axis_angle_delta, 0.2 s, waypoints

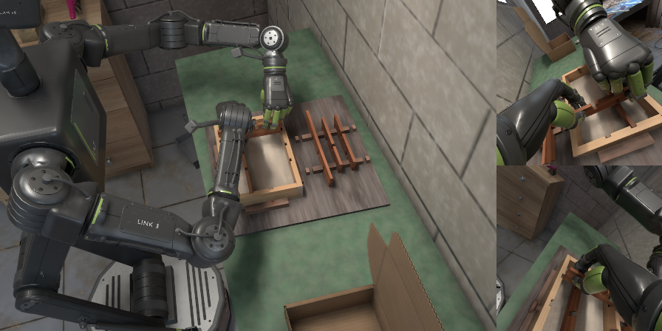R 385 131 93, -6 16 -99, 1 99 16, 2, tips 15 37 124, 24 54 125, 6 54 125, -10 42 56, -22 41 51. L 497 129 96, -23 -11 -97, -2 99 -10, 2, tips 15 -37 124, 24 -54 125, 6 -54 124, -10 -42 56, -22 -42 51. Base. Camera 389 -744 1021, 3 62 -78, 98 -17 -10

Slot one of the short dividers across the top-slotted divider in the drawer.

right position: 0.0 -0.1 -1.0; rotation: -0.91 0.41 0.11 0.4; gripper: 0.0; thumb: 0.3 2.2 -0.9; index: -0.3 -1.1 -0.5; middle: -0.1 -1.1 -0.6; ring: -0.1 0.1 -0.1; little: 0.0 0.0 0.0
left position: 0.0 -0.1 -0.8; rotation: -0.06 0.22 -0.97 0.6; gripper: 0.0; thumb: 0.3 -2.2 -0.9; index: -0.2 1.0 -0.4; middle: -0.1 1.0 -0.5; ring: -0.1 -0.1 0.0; little: 0.1 0.1 0.0
base: 0.0 0.0 0.0
